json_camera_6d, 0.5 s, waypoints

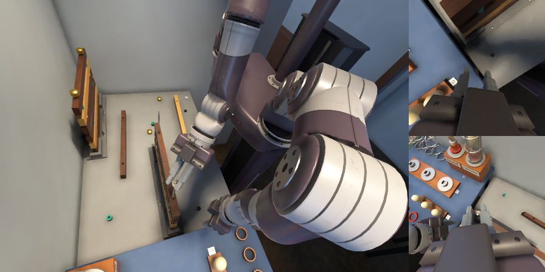R -76 121 496, -49 86 17, -83 -52 20, 18. L 19 270 613, -39 48 78, 46 -64 62, 35. Base. Camera 1522, 19 -62 -76
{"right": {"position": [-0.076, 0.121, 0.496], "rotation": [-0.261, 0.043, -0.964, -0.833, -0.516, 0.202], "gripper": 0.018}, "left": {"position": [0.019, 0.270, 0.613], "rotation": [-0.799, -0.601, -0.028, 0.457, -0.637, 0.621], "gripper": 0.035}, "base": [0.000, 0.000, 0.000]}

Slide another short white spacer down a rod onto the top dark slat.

{"right": {"position": [-0.091, 0.167, 0.554], "rotation": [-0.259, 0.042, -0.965, -0.833, -0.515, 0.201], "gripper": 0.012}, "left": {"position": [0.019, 0.270, 0.614], "rotation": [-0.799, -0.601, -0.028, 0.457, -0.637, 0.621], "gripper": 0.035}, "base": [0.000, 0.000, 0.000]}
